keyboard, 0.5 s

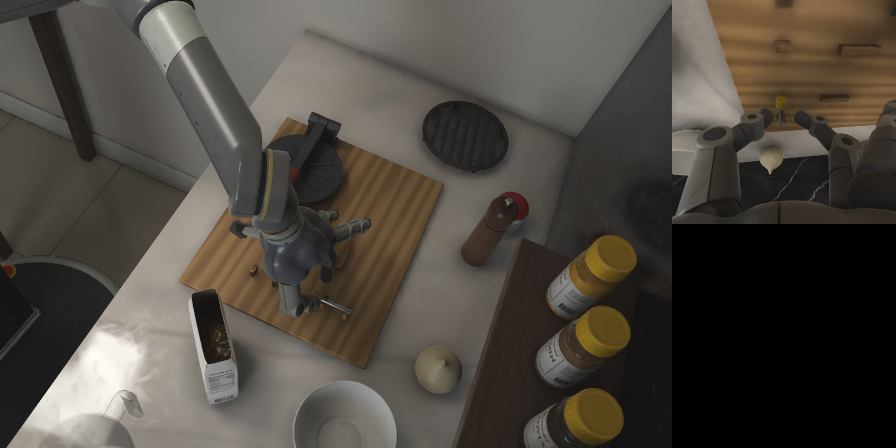R 83 893 431, 36 93 -4, 41 -12 91, 27, tips 0 -26 175, 30 125 157, 0 24 178, -30 125 157. Camera 962, 11 85 52, 99 -12 0

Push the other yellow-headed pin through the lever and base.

> a1 f24 w1
